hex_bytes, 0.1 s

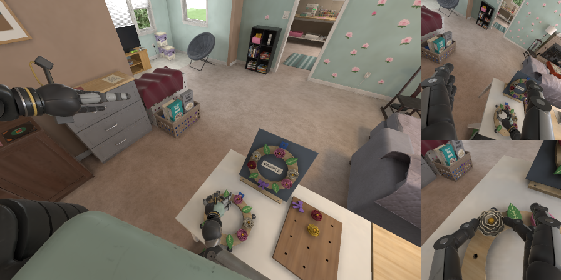R 32 798 314, 11 60 79, 99 -6 -9, 41, tips 0 -30 144, 23 77 146, 0 29 146, -23 78 145. L -303 245 394, 49 43 76, 86 -34 -37, 126, tips 0 76 145, 23 -74 147, 0 -74 147, -23 -74 147. Base. Camera 861, 0 73 68, 100 0 0

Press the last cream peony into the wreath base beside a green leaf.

7F27FD808800800800CA8800800800800800800800800800800800800800800800800800800000800800800800800800800800800800800800800800800
